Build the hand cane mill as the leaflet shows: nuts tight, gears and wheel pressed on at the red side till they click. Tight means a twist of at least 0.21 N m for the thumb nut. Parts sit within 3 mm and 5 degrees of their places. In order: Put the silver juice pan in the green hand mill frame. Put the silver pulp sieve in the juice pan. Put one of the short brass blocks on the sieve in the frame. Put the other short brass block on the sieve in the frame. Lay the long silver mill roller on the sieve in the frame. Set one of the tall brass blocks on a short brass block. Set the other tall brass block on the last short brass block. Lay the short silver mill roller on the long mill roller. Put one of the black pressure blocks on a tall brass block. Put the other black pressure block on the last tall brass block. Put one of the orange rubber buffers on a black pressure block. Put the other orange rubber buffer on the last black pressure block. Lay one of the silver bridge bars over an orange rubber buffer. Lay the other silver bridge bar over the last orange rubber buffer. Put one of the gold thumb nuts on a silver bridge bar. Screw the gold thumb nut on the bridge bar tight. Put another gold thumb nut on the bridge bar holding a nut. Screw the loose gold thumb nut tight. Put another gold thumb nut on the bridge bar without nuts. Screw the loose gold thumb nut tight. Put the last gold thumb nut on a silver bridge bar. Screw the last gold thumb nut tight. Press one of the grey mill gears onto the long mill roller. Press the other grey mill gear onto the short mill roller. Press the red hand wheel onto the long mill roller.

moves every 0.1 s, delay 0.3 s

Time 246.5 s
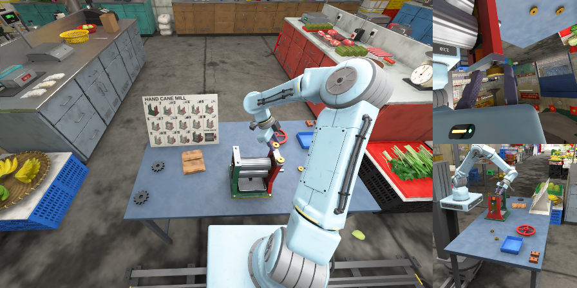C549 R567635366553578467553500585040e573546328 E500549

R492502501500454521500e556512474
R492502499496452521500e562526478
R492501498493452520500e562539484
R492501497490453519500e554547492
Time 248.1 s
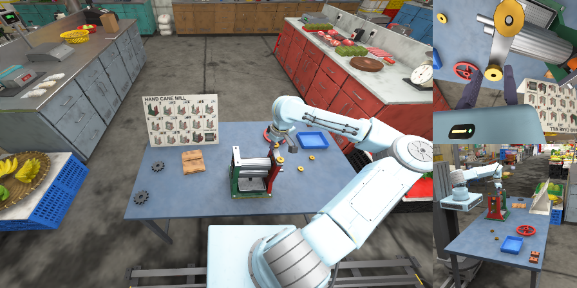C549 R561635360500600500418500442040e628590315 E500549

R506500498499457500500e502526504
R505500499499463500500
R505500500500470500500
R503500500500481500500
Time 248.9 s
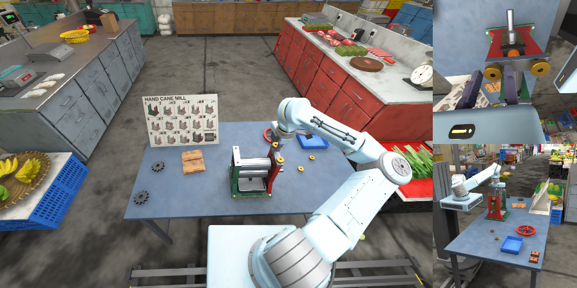C549 R565635358500600500515500401040e630610317 E500549

R500500501
R500500504500500500478
R499500504
R499500502
hold
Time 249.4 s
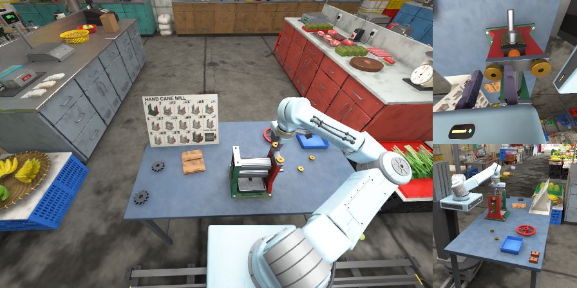C549 R565635359500600500514500401040e630610317 E500549

hold
hold
hold
R499500500500510500500
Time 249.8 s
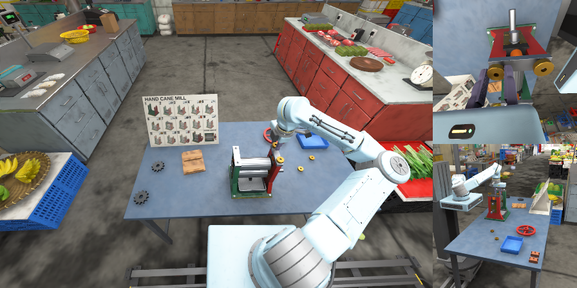C549 R565635360500600500514500401027e630610318 E500549

R497500500501526500500e500489498
R495500501501541500500
R494500502500551500500e499472495
R494500503500555500500e496467495
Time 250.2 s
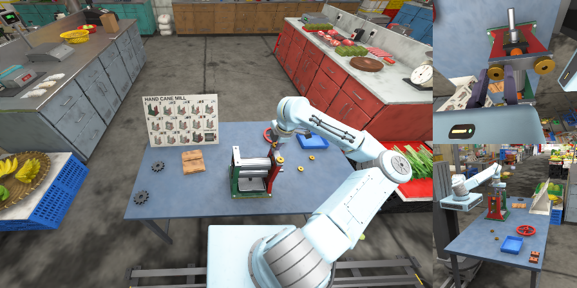C549 R564635360500600500503500400027e630609318 E500549

R495500504501556499500e495464494
R496500505500556499500e493463494
R497500506500556500500e491463494
R498500507500557500500e489463494
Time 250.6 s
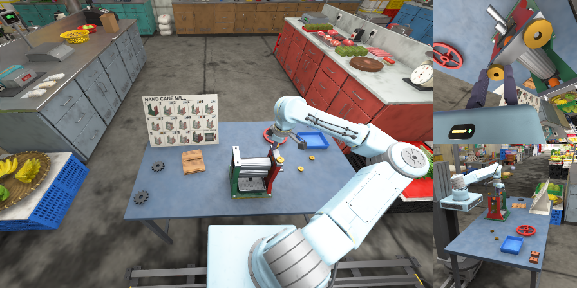C549 R562635361499600500433500426027e629598316 E500549

R499500507500557499500e487463494
R501500507500557499500e486464493
R502500506500556499500e486465492
R504500505500556499500e484466492
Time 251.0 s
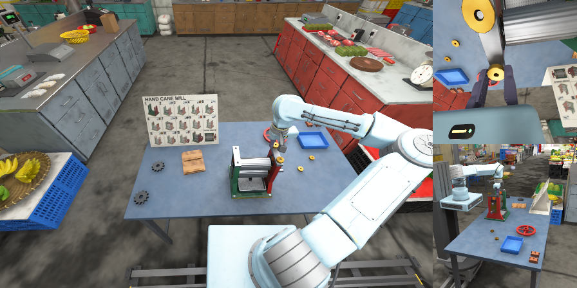C549 R561635364500600500400500501027e626582314 E500549

R505500505500556499500e481465491
R506500503500556499500e480466491
R507500502500556499500e479468491
R507500501500556499500e477468491
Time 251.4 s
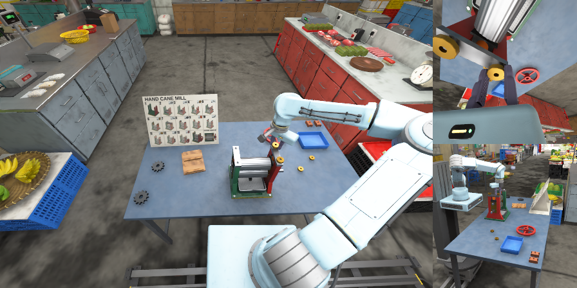C549 R562635366500600500435500576027e619567310 E500549

R507500499500555499500e475470491
R507500498500556499500e474471491
R507500496500557499500e472472492
R506500495500556499500e471474493
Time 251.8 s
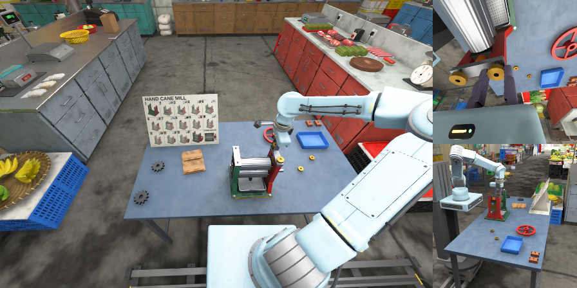C549 R565635367499600500514500599027e610554307 E500549

R505500494500557499500e470476493
R504500493500556499500e470479494
R503500493500555499500e470480495
R501500492500554499500e471483496
